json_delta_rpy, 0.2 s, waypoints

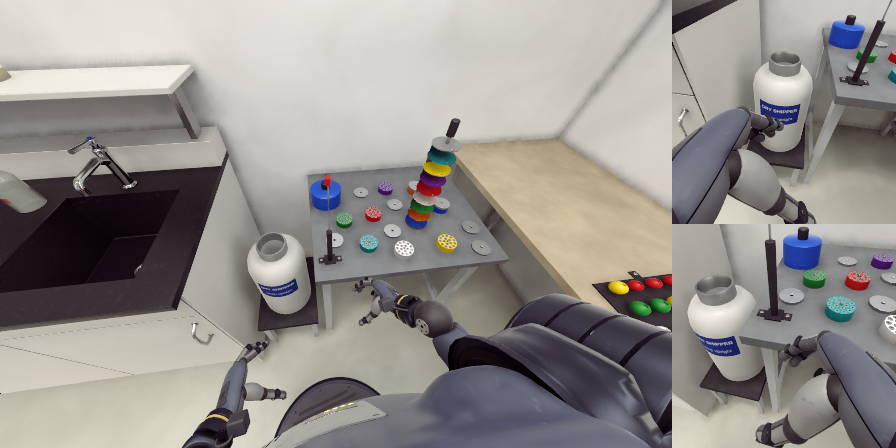R 327 -181 508, 14 55 -82, 95 -31 -5, 80, tips 15 -1 124, 24 94 126, 7 94 125, -10 41 66, -21 39 59. L 262 81 510, 11 -63 -77, -98 -18 0, 96, tips 15 12 123, 21 -106 124, 4 -106 125, -13 -107 122, -28 -104 102. Base. Head -21 49. Camera 123 -28 1134, 61 -24 -75, -36 -93 0

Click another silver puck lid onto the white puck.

{"right": {"position": {"x": 13.3, "y": -53.1, "z": -0.6}, "rotation": {"roll": -3.0, "pitch": 2.1, "yaw": -4.6}, "grip": 0.83, "thumb": {"thumb_x": 0.0, "thumb_y": -0.1, "thumb_z": -0.2}, "index": {"index_x": 0.0, "index_y": -0.2, "index_z": 0.0}, "middle": {"middle_x": 0.0, "middle_y": -0.2, "middle_z": 0.0}, "ring": {"ring_x": 0.0, "ring_y": 0.0, "ring_z": -0.3}, "little": {"little_x": 0.6, "little_y": 0.1, "little_z": -0.6}}, "left": {"position": {"x": -0.1, "y": -0.1, "z": -0.1}}, "base": {"forward": 0.1, "left": 0.0, "turn_left": 0.0}}
